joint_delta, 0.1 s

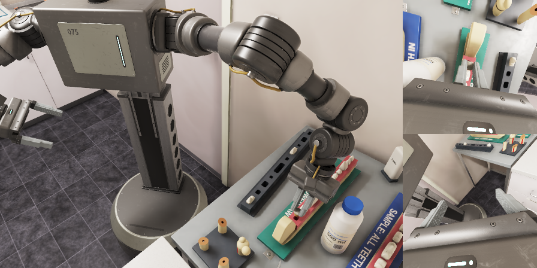R joints 62 41 -50 129 -65 23 -101, 355 -71 252, -31 79 -52, 95 28 -15, 110. L joints 111 36 123 90 63 11 -68, 402 631 99, 27 -20 -94, -59 -81 0, 14. Torso joints 755. Base. Camera 874 498 764, -72 -18 -66, -20 98 -5

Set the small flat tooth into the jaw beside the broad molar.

L486506512490497495502486 B500500500
